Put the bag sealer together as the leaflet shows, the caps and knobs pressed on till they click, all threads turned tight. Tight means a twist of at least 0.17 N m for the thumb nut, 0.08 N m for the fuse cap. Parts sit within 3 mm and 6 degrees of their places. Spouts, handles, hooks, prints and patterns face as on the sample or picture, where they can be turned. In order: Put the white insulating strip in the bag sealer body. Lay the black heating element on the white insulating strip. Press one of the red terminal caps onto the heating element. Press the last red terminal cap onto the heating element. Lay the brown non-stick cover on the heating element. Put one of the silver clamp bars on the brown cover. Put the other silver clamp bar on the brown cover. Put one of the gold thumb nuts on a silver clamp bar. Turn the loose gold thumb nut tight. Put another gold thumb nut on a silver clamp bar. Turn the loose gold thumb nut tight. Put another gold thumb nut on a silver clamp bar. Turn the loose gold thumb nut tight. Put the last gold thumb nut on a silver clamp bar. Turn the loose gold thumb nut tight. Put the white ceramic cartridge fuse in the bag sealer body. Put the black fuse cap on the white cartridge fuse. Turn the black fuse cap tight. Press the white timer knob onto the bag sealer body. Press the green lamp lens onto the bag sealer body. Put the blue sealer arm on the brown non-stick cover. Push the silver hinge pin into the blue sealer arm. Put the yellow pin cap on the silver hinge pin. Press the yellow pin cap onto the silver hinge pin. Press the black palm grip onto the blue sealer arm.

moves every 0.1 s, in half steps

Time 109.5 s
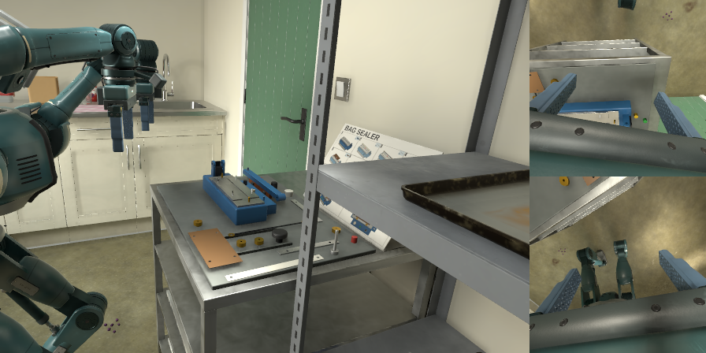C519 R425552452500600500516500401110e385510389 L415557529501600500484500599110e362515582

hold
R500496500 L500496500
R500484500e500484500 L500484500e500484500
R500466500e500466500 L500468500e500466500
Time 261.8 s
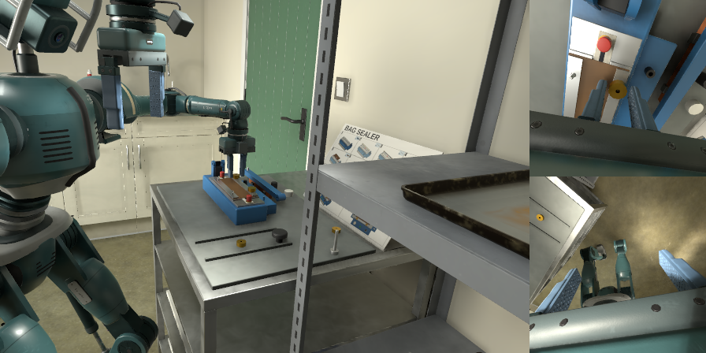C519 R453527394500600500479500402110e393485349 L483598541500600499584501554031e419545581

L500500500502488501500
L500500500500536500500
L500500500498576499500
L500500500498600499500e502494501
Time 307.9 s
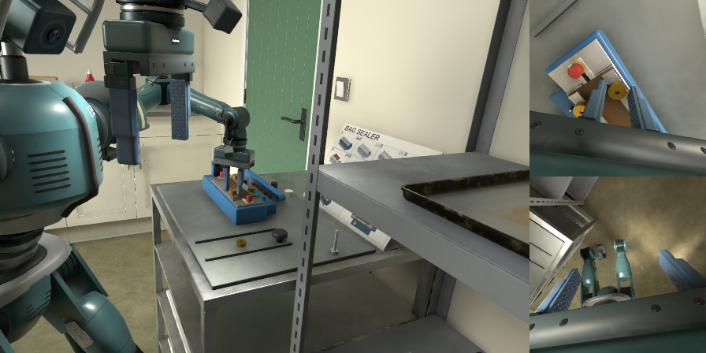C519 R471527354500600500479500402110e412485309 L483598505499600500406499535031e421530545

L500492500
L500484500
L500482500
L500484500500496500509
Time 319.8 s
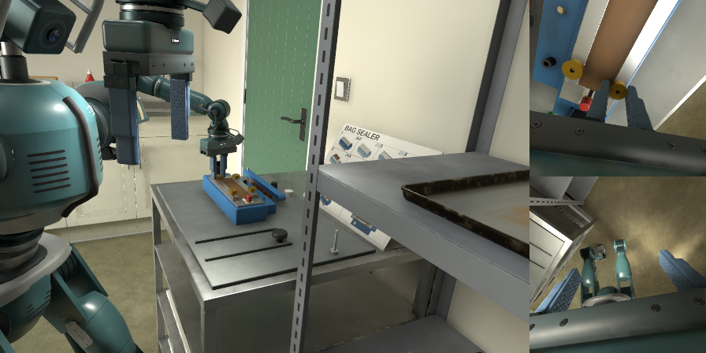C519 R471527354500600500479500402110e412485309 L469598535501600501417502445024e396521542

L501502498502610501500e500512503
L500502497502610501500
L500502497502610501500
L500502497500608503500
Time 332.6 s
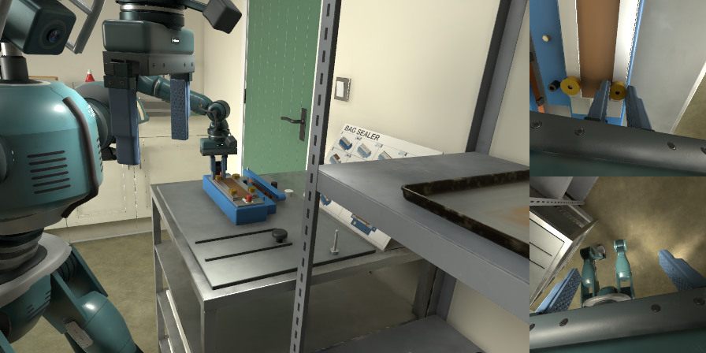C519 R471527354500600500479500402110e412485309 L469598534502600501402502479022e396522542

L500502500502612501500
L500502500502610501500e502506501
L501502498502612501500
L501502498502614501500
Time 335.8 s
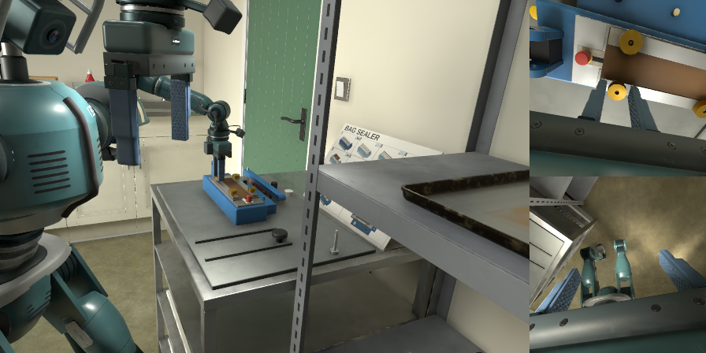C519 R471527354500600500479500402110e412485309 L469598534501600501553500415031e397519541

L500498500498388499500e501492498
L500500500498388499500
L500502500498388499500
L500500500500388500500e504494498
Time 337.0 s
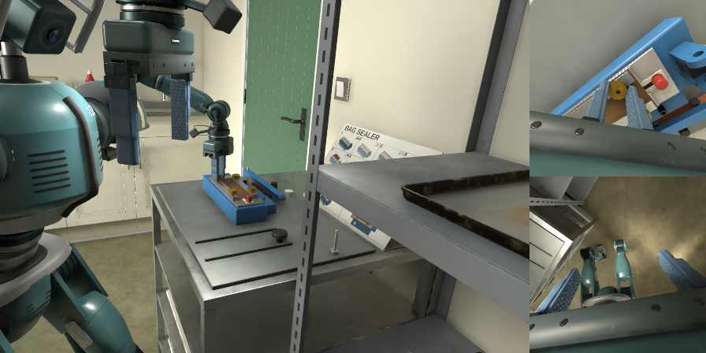C519 R471527354500600500479500402110e412485309 L469598534502600502547498588024e399514540

L500500500499576502492e496512505
L500500500500600503500
L500500500502610501500
L500500500502612501504e495512503
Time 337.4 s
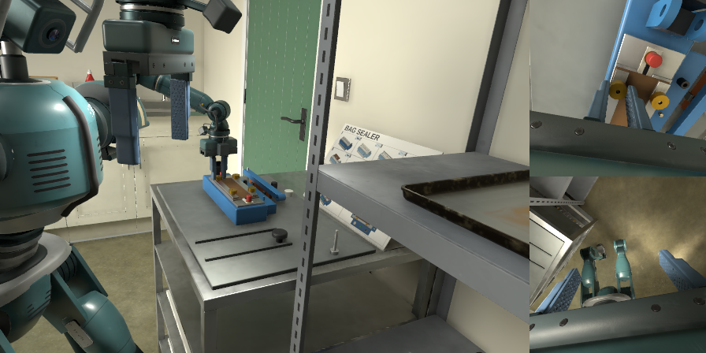C519 R471527354500600500479500402110e412484309 L469598534501600501592498540024e398516540

L500500500502612501500
L502500501502612501500
L502500501502612501500
L502500501502612501500e497512503
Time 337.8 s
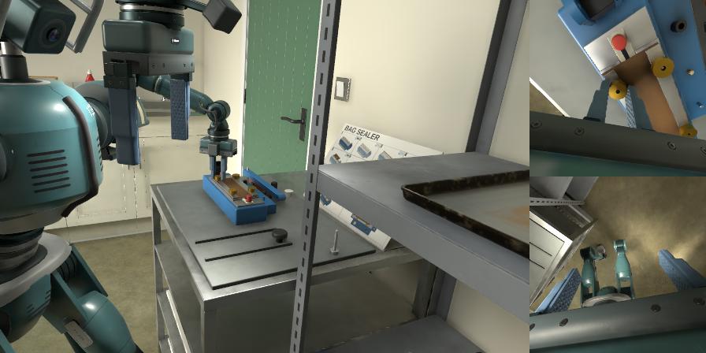C519 R471527354500600500479500402110e412485309 L469598534501600501591499460024e398517541

L502500501502614501500
L503500500502614501500
L503500500502612501500e497510503
L503500500502612501500
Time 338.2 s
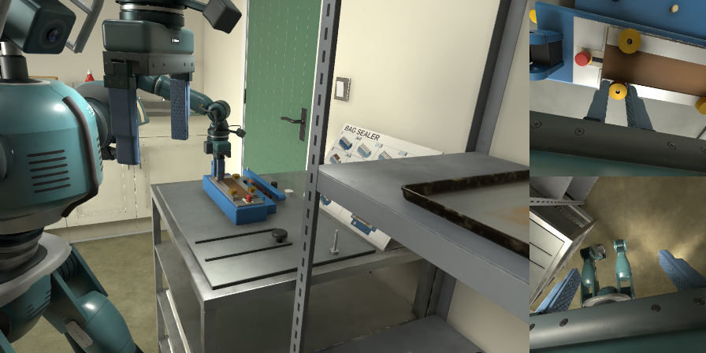C519 R471527354500600500479500402110e412485309 L469598534501600501530501405024e397520541

L503502500500610500500
L501502498500612500500
L501502498502612501500e496508502
L500502500502612501504
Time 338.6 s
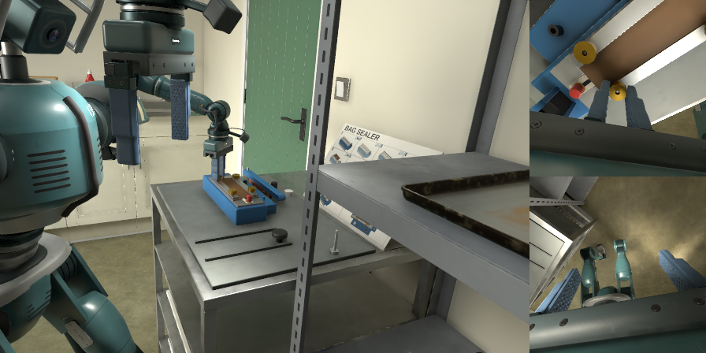C519 R471527354500600500479500402110e412485309 L469598534502600501450502413023e397521542

L500502500502612501500
L500502500502614501500e497512503
L500502500502612501500
L500502500502612501500
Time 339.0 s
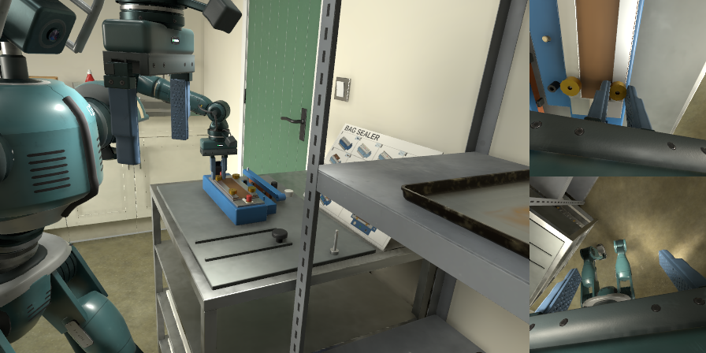C519 R471527354500600500479500402110e412484309 L469598534502600501402502479022e396523542

L500502500502612501500
L502502501502614501500
L502502501502612501500e502508501
L502502501502612501500
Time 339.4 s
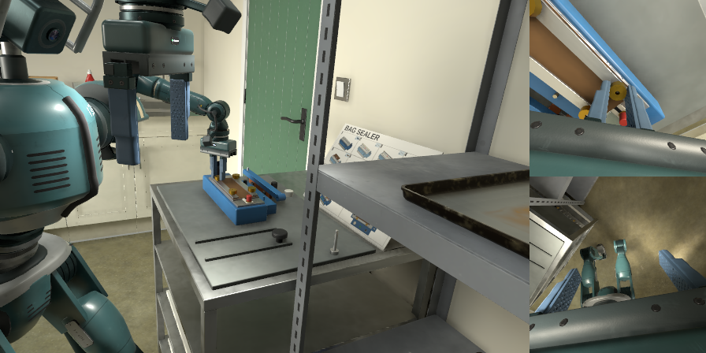C519 R471527354500600500479500402110e412485309 L469598534502600501418501558022e396523542

L503502500502614501500
L503502500502608501500e500508503
L503502500503588500500
L503502500503566500500
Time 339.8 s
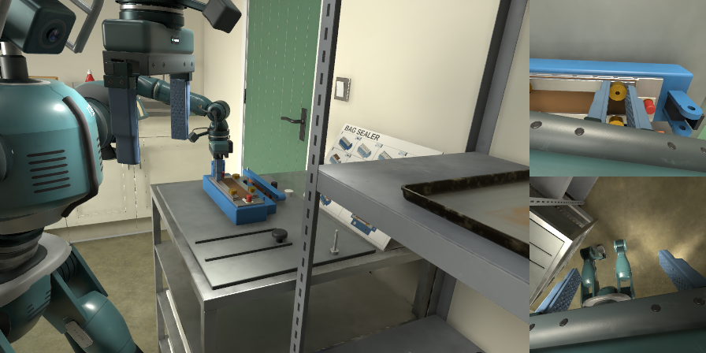C519 R471527354500600500479500402110e412485309 L469598534502600501481500598022e395525542

L503500500502536501500
hold
hold
L503500500501476498510
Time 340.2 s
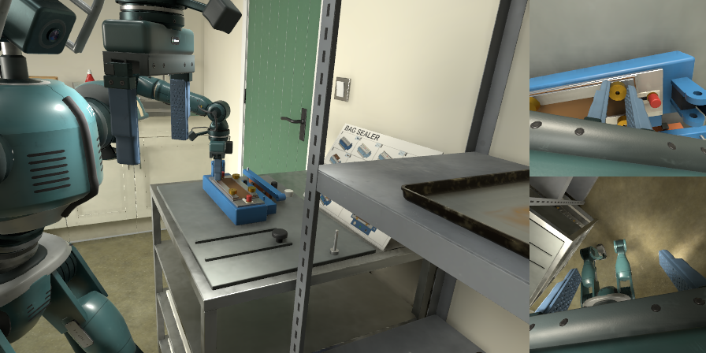C519 R471527354500600500479500402110e412485309 L469598534501600501497499600022e396525542

L503500500501448498509
L501500498498420499500e500502500
L500500500498400499500
L500500500498390499500
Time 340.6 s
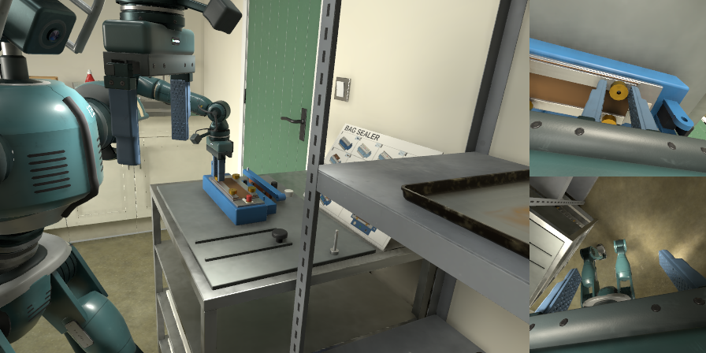C519 R471527354500600500479500402110e412485309 L470598534502600501446500584031e396524542

L500500500498388499500e501494498
L500500500498388499500
L500500500500386500500e500496500
L500500500500386500500
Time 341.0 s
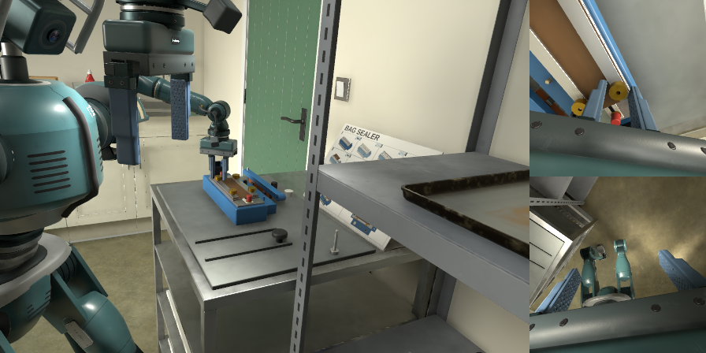C519 R471527354500600500479500402110e412485309 L469598534501600501401501516031e396523542

L500500500498390499500
L500500500500388497500e498496499
L500500500500388497500
L500500500498386499500
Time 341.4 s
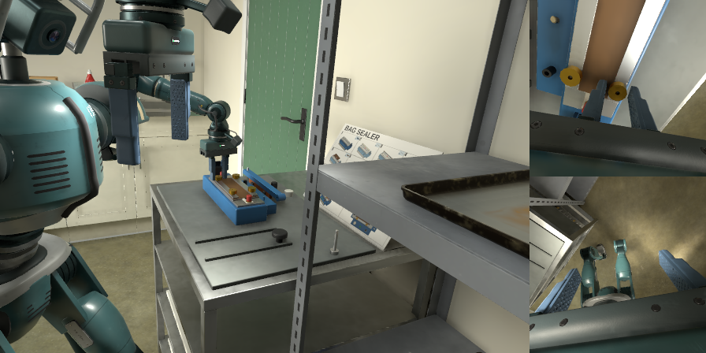C519 R471527354500600500479500402110e412485309 L470598534502600502422502438031e397522542

L500500500498388499500e500496500
L500500500498388499500
L500500500498388499500
L499500502500388500500e501494498
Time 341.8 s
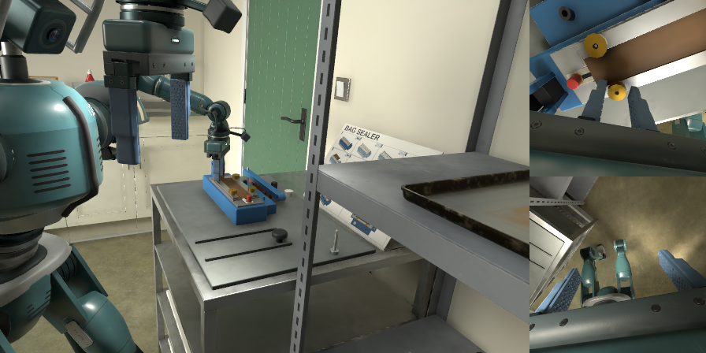C519 R471527354500600500479500402110e412485309 L469598534501600501494501400031e397520542

L500500500500390500500
L500500500500388497500
L500500500500388497500e498494499
L500500500498386499500
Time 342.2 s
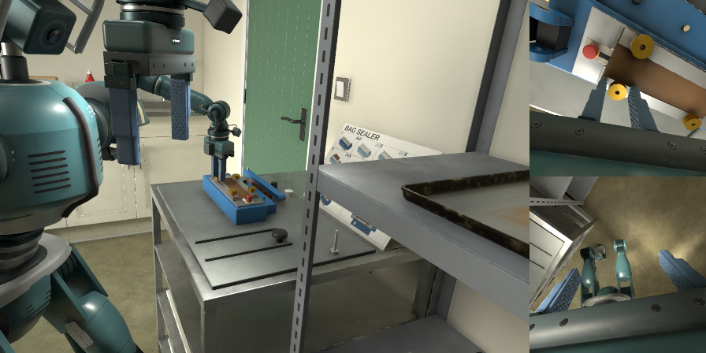C519 R471527354500600500479500402110e412485309 L469598534502600501569500428031e397519541

L500500500498388499500
L500500500498388499500
L500500500498388499500e501494498
L500500500498388499500
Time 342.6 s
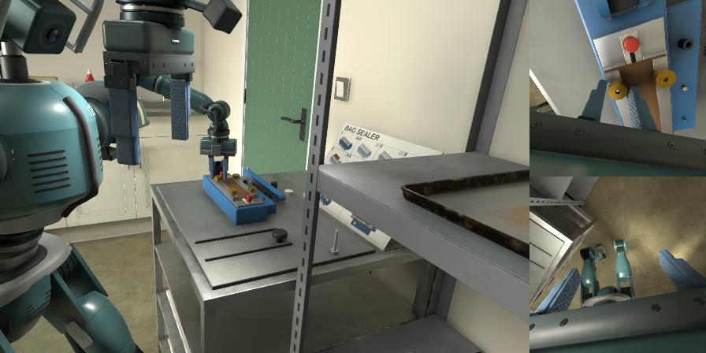C519 R471527354500600500479500402110e412485309 L469598534501600501600499504031e398517541

L500500500498388499500
L500500500498388499500e505492497
L501500498498390499500
L500500500500410500500
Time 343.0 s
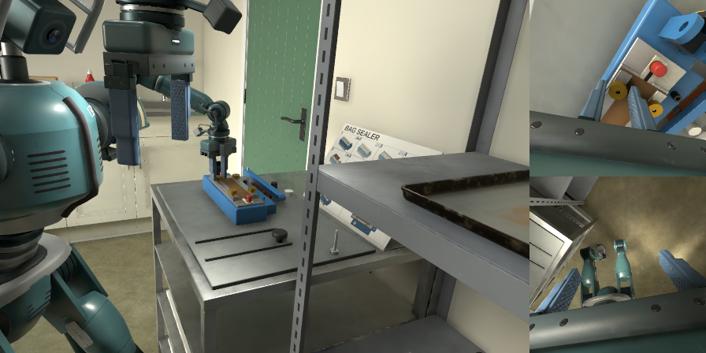C519 R471527354500600500479500402110e412485309 L470598534502600501565498576031e399515540

L500500500500440500469
L500500500500488500500e499504502
L500500500500536500500
L500500500500576500500
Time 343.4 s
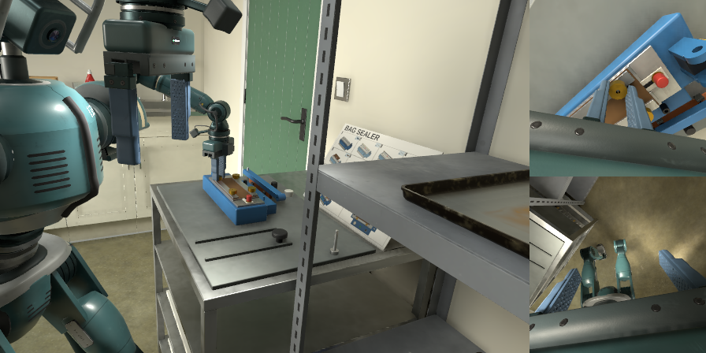C519 R471527354500600500479500402110e412485309 L470598534502600501555498584024e399515540

L500500500502598501500
L500500500502608501500e495510503
L500500500502610501500
L500500500502610501500
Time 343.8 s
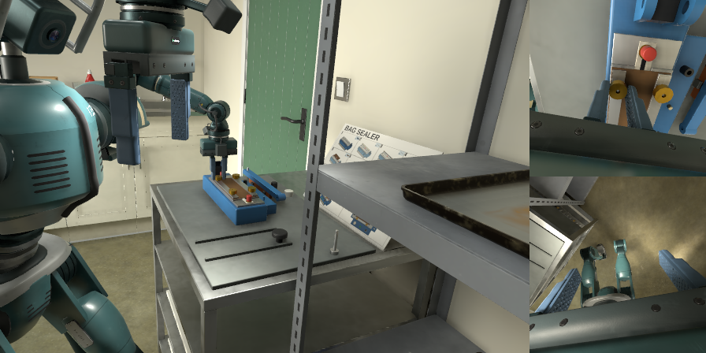C519 R471527354500600500479500402110e412485309 L469598534502600501597498522024e398516541

L502500501502610501500e497512503
L502500501502610501500
L502500501502610501500
L502500501502610501500
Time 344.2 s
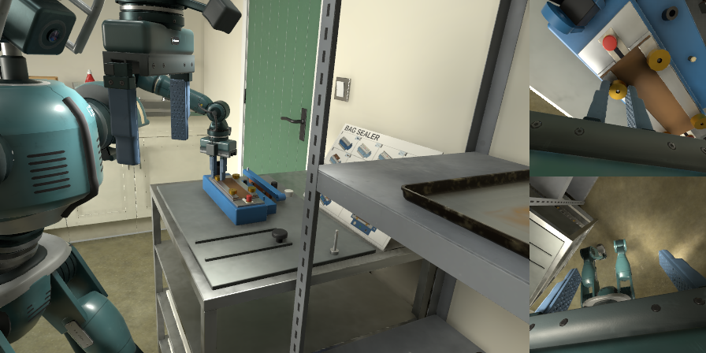C519 R471527354500600500479500402110e412485309 L469598534502600501583499444024e397518541

L502500501503610503500e499512504
L503500500503610503500
L503500500502610501500
L503500500502610501500
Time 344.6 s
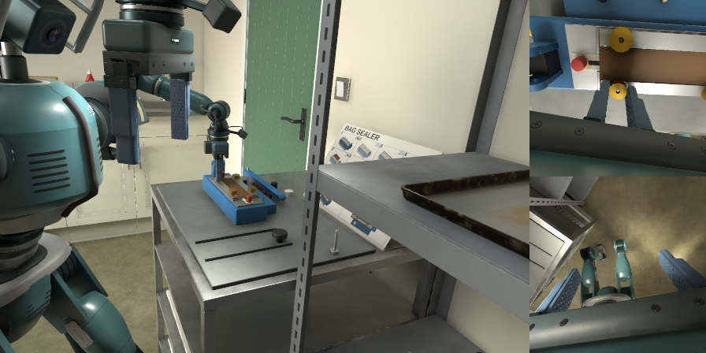C519 R471527354500600500479500402110e412485309 L469598534501600501516501401023e397520541

L503500500502610501500e497510503
L503500500502610501500
L500502500500608500500
L500502500500588500500
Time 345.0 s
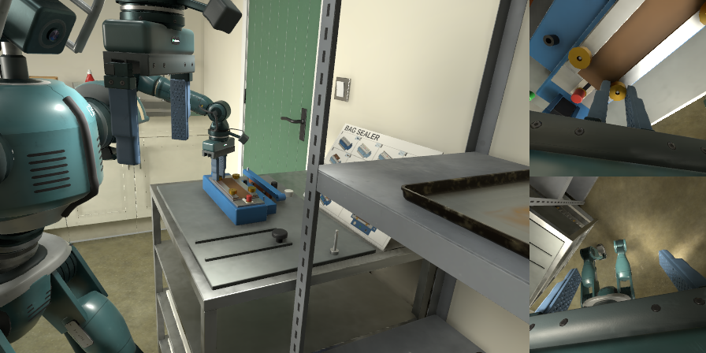C519 R471527354500600500479500402110e412485309 L470598534501600501440502420022e397521542

L500502500502564501500
L500502500502538501500
hold
hold
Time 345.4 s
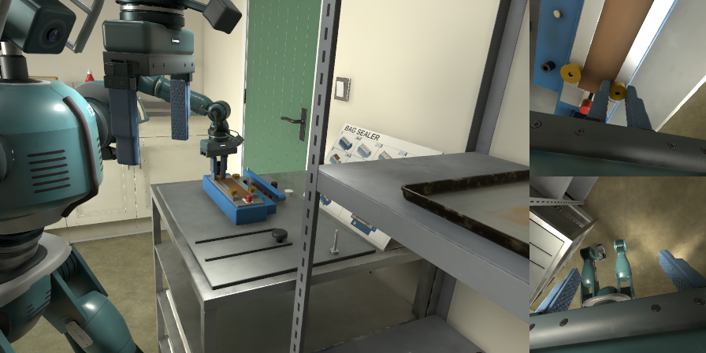C519 R471527354500600500479500402110e412485309 L469598534501600501420502440022e397521542

L500502500500504500510
L500502500500504500509
hold
hold
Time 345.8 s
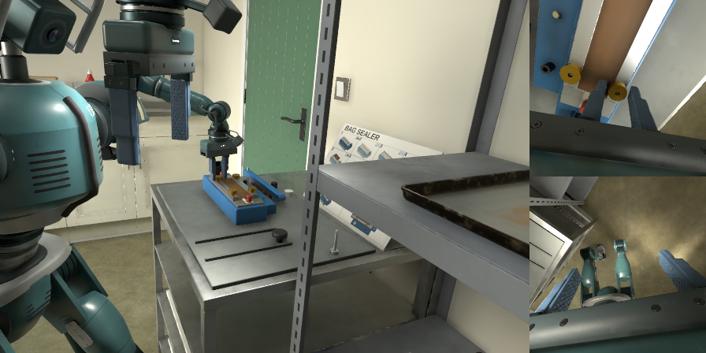C519 R471527354500600500479500402110e412485309 L469599534501600501419502441031e397521542

L500498500
hold
hold
hold
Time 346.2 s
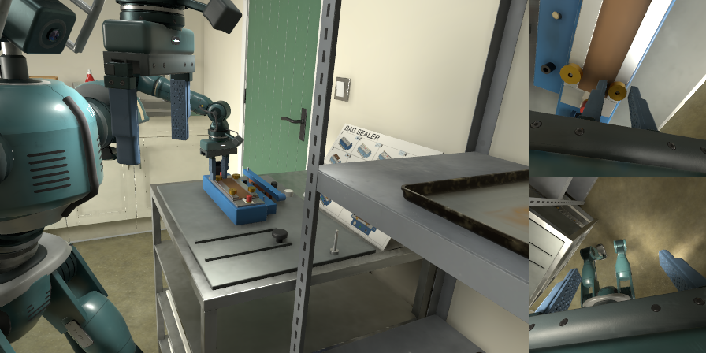C519 R471527354500600500479500402110e412485309 L469598534501600501419502442031e397521542

L500486500e492506501
L500472500
L500460497
L505454494500496500500
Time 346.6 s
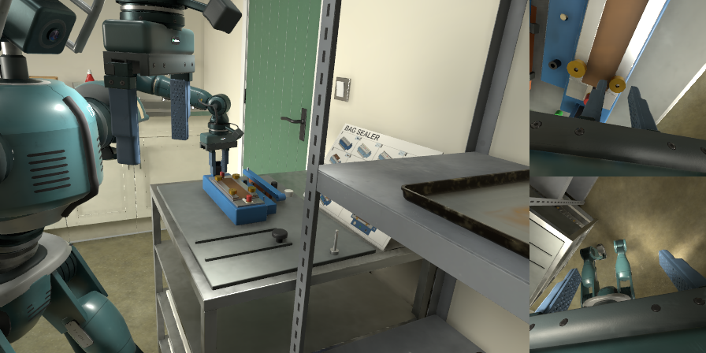C519 R471527354500600500479500402110e412485309 L470592534501600501419502441031e395522542

L519466482500488500500
L533484468500480500491
L549498453500474500500
L560504443500466500500
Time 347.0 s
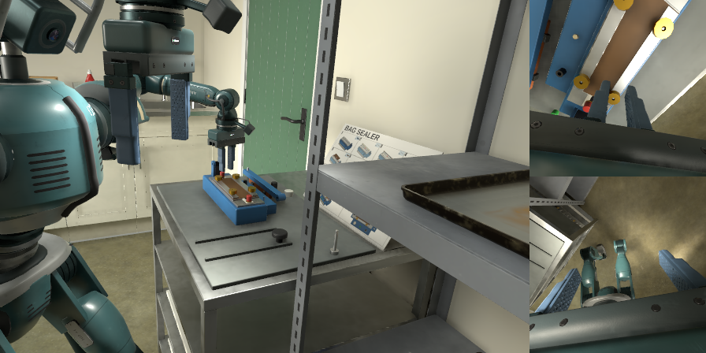C519 R471527354500600500479500402110e412485309 L478588526501600501430502429022e402523543

L565508437500462500500
L565510434500462500500
L566512436500462500500
L566512436500460500500
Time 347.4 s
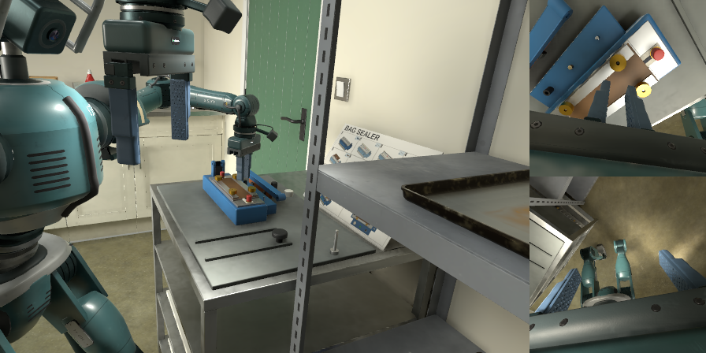C519 R471527354500600500479500402110e412485309 L492591512500600501453501412022e421533545

L566514433500460500500
L565516434498462499500
L566514436500462497500
L566514436501460498500e585554460
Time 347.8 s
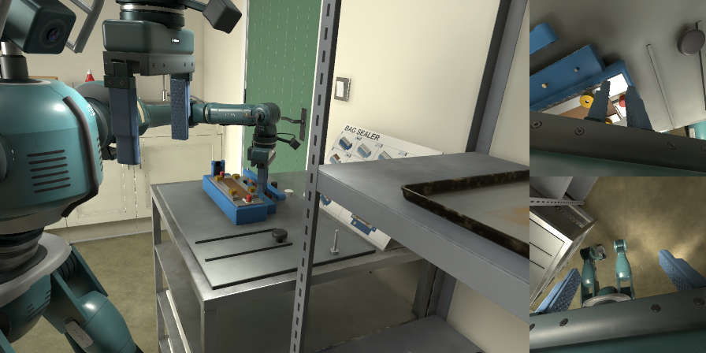C519 R471527354500600500479500402110e412485309 L506594498500600501481501402022e441547540

L566516436500462500500e583540453
L566518433500462500500e576538449
L566518433500460497500
L565520434500460497500
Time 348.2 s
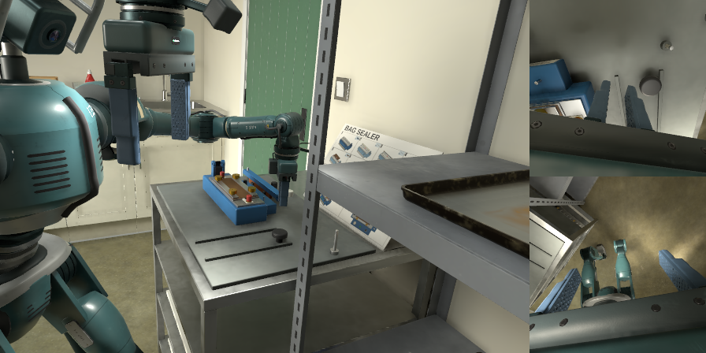C519 R471527354500600500479500402110e412485309 L521598483500600500510500401022e459556529

L565522437500462500500
L564522439500464500500
L554524447498468499500
L544526456500474497500
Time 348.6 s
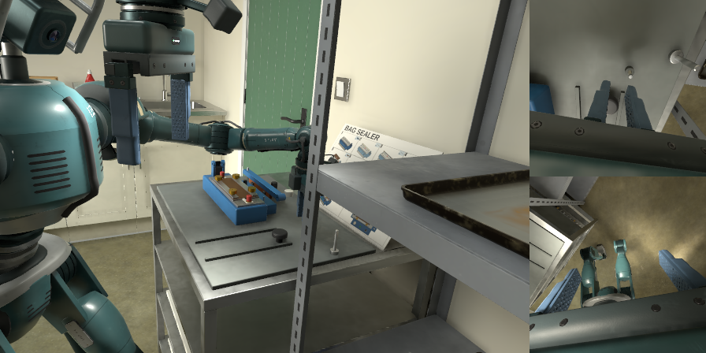C519 R471527354500600500479500402110e412485309 L533603471500600500535500407022e471560514

L529524472501484498500
L515520486498492499500
L504514495
L500506500
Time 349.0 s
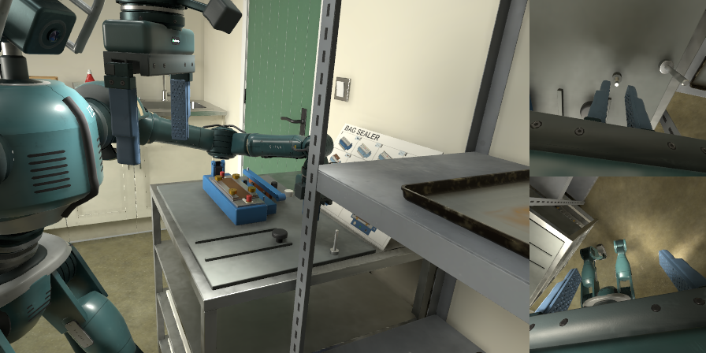C519 R471527354500600500479500402110e412485309 L536607468500600499541499409022e474562510

hold
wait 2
L499508502
L499516502
L499524502
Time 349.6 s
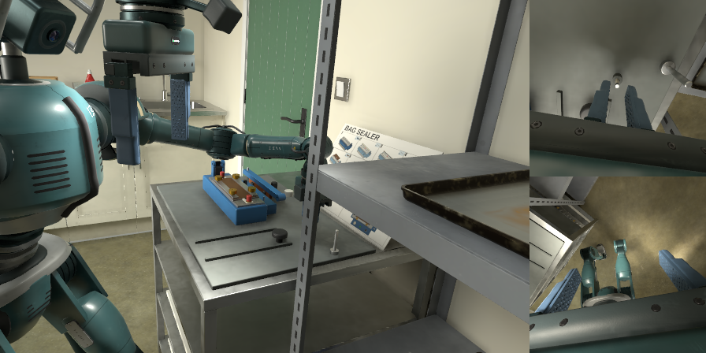C519 R471527354500600500479500402110e412485309 L536608468500600499541499409022e474563510

L500526500
L500520500
L498512499
hold
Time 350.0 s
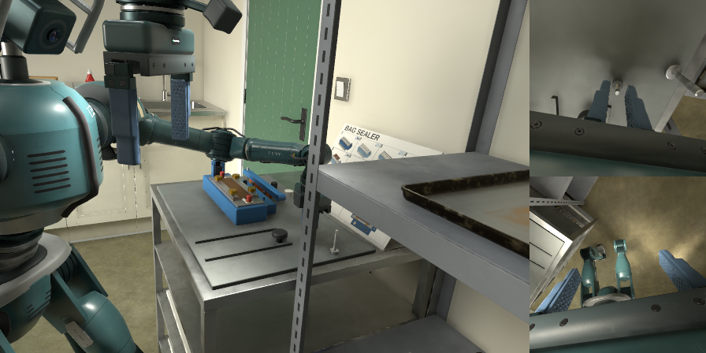C519 R471527354500600500479500402110e412485309 L536612468500600499541499409022e473564510

L500502500
L502500501500500500496
hold
L500500500500500500496
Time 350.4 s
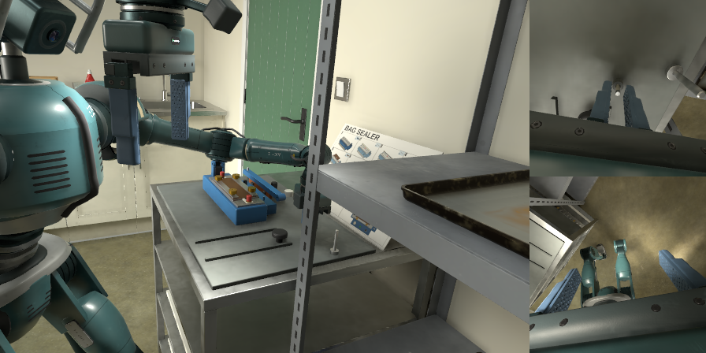C519 R471527354500600500479500402110e412485309 L536613468500600499541499409018e473564510

hold
L500500500500500500496
hold
L500500500500500500497
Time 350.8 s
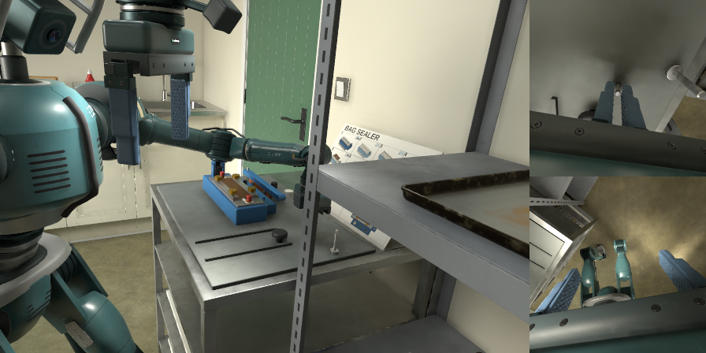C519 R471527354500600500479500402110e412485309 L536613468500600499541499409012e473564510

hold
L500500500500500500497
hold
hold
hold
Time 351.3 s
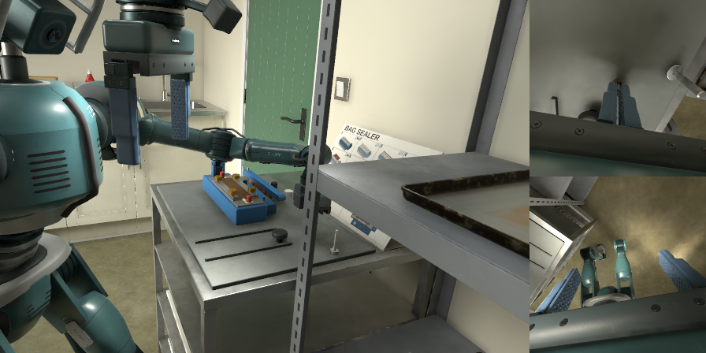C519 R471527354500600500479500402110e412485309 L536613468500600499541499409005e473564510

L500488500
L500474500500500500506
L500456500
L499446504
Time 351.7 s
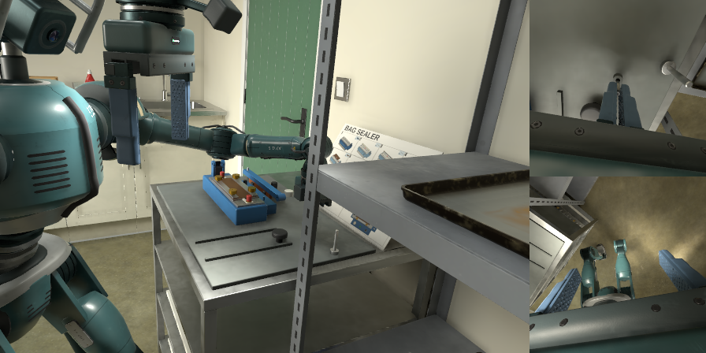C519 R471527354500600500479500402110e412485309 L536606468500600499541499409005e474563510

L489452522
L476466543
L465478565
L456486581
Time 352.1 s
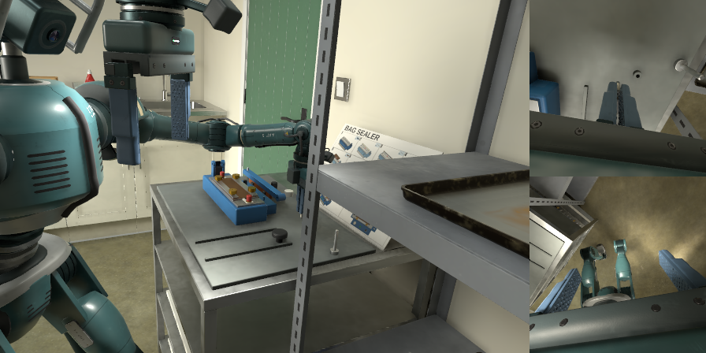C519 R471527354500600500479500402110e412485309 L530599479501600500541499409005e469559518

L451488587
L451490590502498501500
L451492590
L451494590
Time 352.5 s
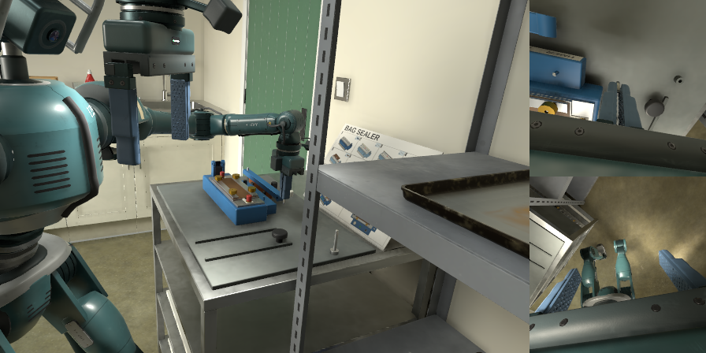C519 R471527354500600500479500402110e412485309 L520597498500600500541500409005e455554531

L451494590
L451496590
L451498590
L451498587500498500500
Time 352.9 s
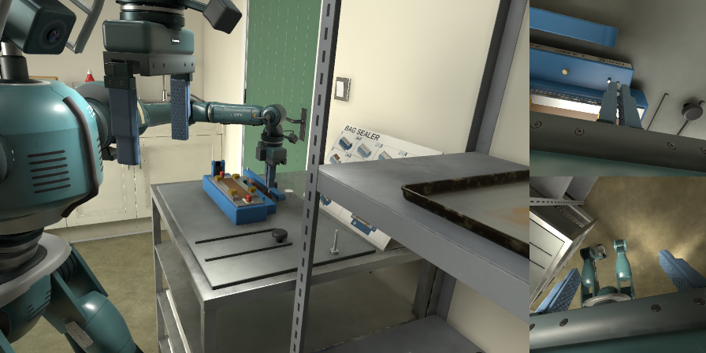C519 R471527354500600500479500402110e412485309 L509596518500600500541500409005e439546541

L452498588
L453498591
L451498590
L450500589
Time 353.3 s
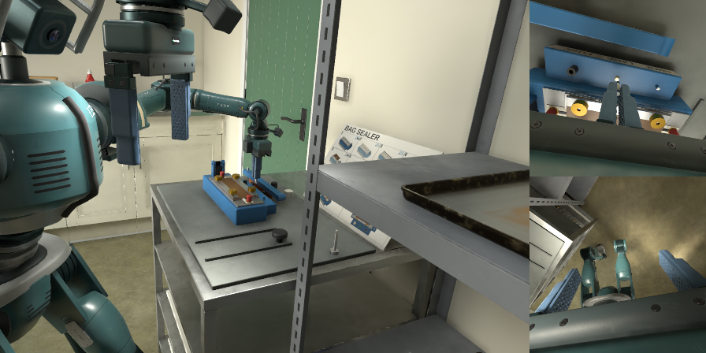C519 R471527354500600500479500402110e412485309 L498596538500600500542500409005e425535545

L455502583
L462504571500498500500
L474508549
L485510527
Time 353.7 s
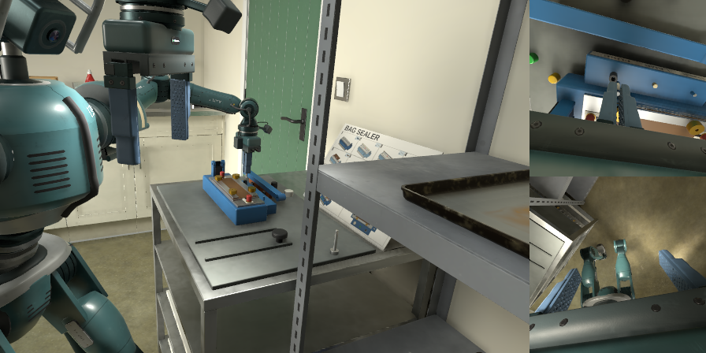C519 R471527354500600500479500402110e412485309 L491597551500600500543500410005e417528545

L494508513
L500502503
hold
hold
hold
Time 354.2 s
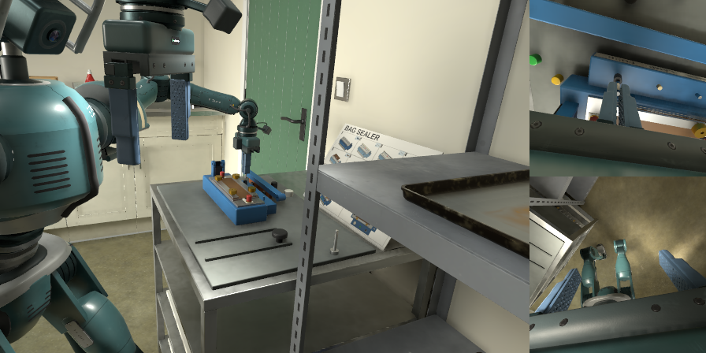C519 R471527354500600500479500402110e412485309 L491598552500600500543500410005e417528545

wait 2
L498504499
L498508499
L500508500
L500508500
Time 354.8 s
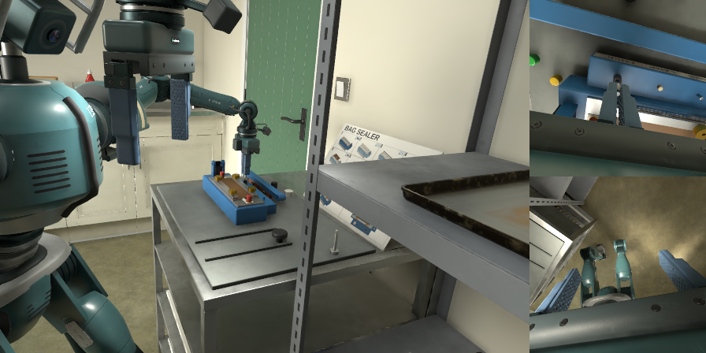C519 R471527354500600500479500402110e412485309 L491599551500600500543500410005e417528545

L499508502
L500508500
L500512500
L500518500
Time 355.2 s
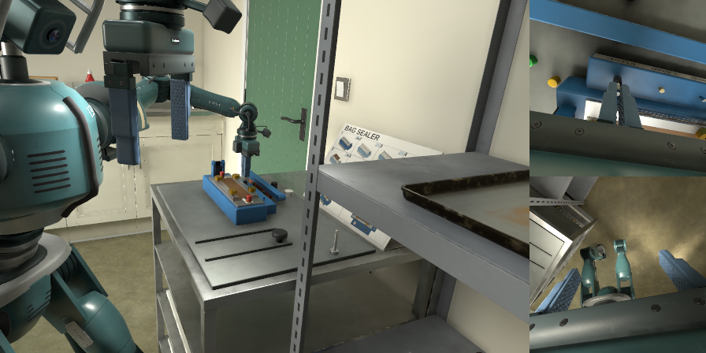C519 R471527354500600500479500402110e412485309 L491601551500600500543500410005e417528545

L500518500
L500514500
hold
L500502500
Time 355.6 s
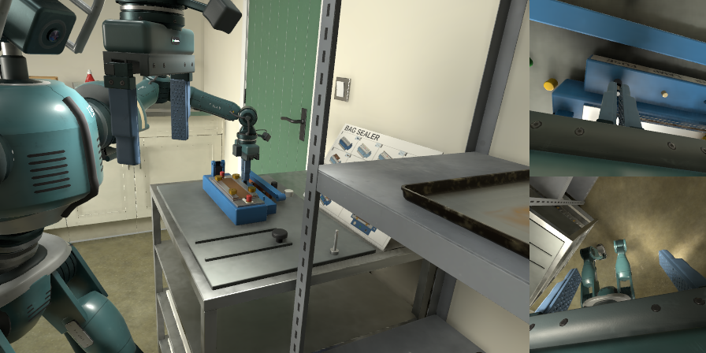C519 R471527354500600500479500402110e412485309 L491604551500600500543500410005e418529545

hold
hold
L500502500500500500510
L500502500500500500508
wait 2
